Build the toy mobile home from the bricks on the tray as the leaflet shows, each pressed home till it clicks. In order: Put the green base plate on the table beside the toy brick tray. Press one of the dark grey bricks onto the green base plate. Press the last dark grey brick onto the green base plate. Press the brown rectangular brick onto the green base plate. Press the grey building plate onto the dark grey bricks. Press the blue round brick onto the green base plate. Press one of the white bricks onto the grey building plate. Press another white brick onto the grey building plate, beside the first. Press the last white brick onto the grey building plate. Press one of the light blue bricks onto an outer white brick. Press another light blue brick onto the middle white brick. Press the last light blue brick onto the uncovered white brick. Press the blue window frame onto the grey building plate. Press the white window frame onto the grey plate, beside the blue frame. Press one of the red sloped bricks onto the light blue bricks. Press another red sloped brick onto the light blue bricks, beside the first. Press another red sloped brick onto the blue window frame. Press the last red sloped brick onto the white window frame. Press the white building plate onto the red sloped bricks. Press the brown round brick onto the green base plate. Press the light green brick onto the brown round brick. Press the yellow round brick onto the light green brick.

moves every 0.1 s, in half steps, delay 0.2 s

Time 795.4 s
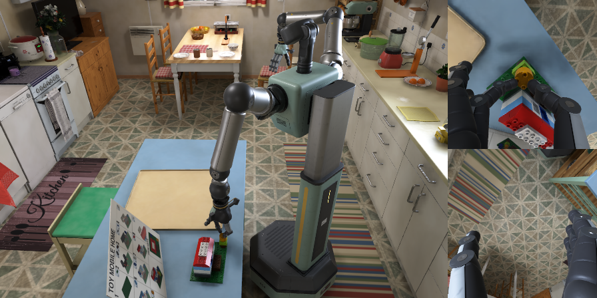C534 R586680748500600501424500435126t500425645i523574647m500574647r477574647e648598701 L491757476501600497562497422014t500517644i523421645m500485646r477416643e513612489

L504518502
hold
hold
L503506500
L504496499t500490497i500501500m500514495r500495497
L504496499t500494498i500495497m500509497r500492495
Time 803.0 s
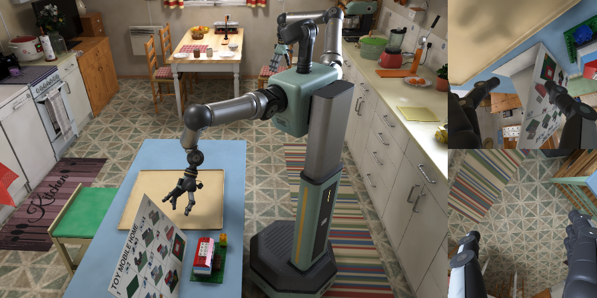C534 R585680748500600501424500435126t500425645i523574647m500574647r477574647e648598700 L445750505470575440572476435068t500543645i523397629m500458647r477400631e476638504

L506490523e484520515
L505488526e480510523
L505486526e476500531
L506484531e474492538
L508486532e473492544
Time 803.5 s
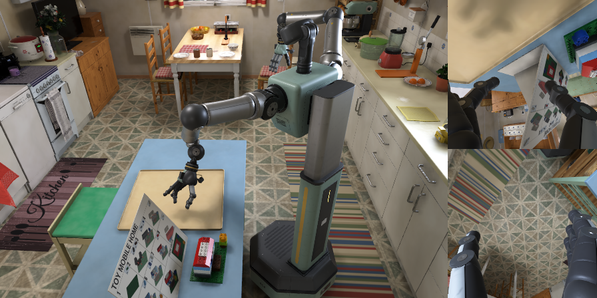C534 R585680748500600501424501435126t500425645i523574647m500574647r477574647e648598700 L446747512471574440572476435069t500544645i523397629m500457647r477400631e473639508

L506492521e482502529
L505496509
L503498500
hold
hold
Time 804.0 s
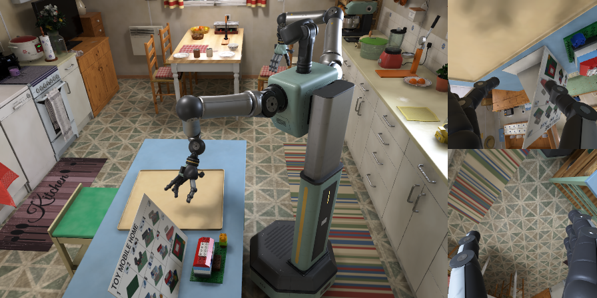C534 R585680748500600501424500435126t500425645i523574647m500574647r477574647e648598700 L446745518470574440572476435069t500544645i523397629m500457647r477400631e468634516

hold
hold
hold
hold
hold
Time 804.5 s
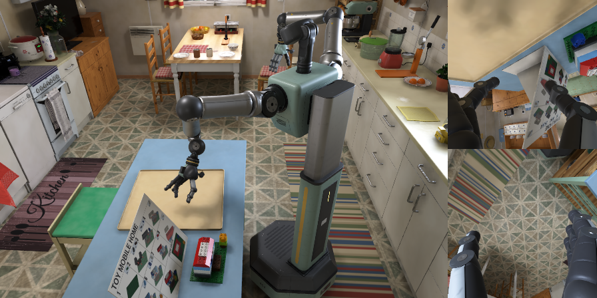C534 R585680748500600501424500435126t500425645i523574647m500574647r477574647e648598700 L446745518470574440572476435069t500544645i523397629m500457647r477400631e468634516

hold
hold
hold
hold
hold
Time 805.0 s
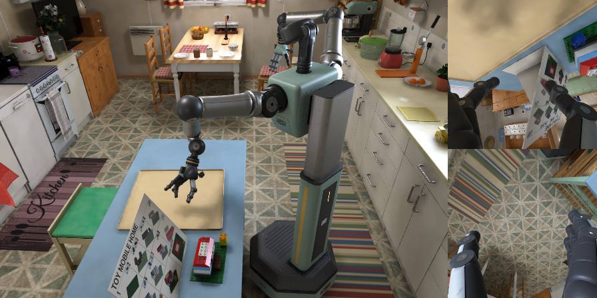C534 R585680748500600501424500435126t500425645i523574647m500574647r477574647e648598700 L446745518470574440572476435069t500544645i523397629m500457647r477400631e468634516

hold
hold
hold
hold
hold
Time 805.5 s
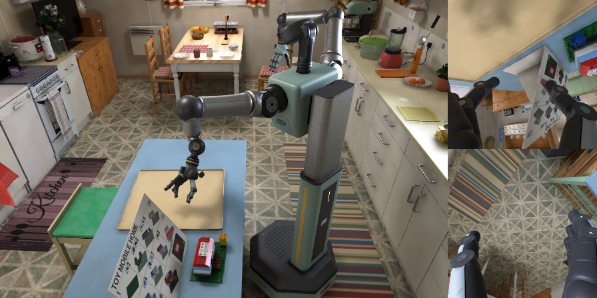C534 R585680748500600501424500435126t500425645i523574647m500574647r477574647e648598700 L446745518470574440572476435069t500544645i523397629m500457647r477400631e468634516

done
